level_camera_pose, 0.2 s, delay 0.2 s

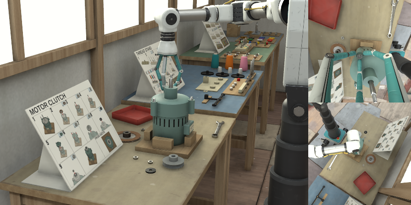R 55 480 1751, 0 100 0, 69 0 -72, 27, tips 0 -20 200, 18 10 199, -17 10 200. Base. Camera 696, 0 29 96, 100 -1 0
R514620688500600500569500428027t500500500i500500500m500500500 B500500500

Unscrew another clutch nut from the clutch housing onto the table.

R514620688500600500482500402028
